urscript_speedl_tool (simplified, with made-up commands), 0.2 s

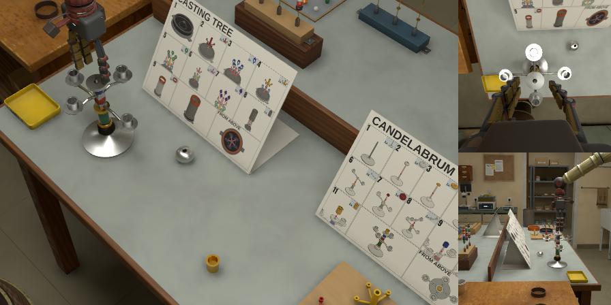R -305 1123 1139, 0 100 0, 71 0 -71, 68. Camera 1382, 1 78 62, 100 -1 0

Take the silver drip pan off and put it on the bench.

speedl(in_tool([-0.004, 0.003, 0.090, 0.00, 0.00, 0.00]), a=5)
rq_move(123)
